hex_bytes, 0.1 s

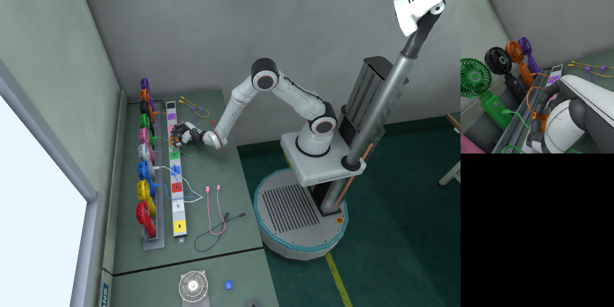R -324 1094 1004, -85 51 -14, -19 -4 98, 1, tips 26 51 154, 29 82 157, 9 64 89, -14 61 80, -32 59 72. Base. Camera 1137, -1 77 64, 100 1 0

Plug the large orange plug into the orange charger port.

7F8800805800800800FFF800800800800800800800800800800800800800800800800800800
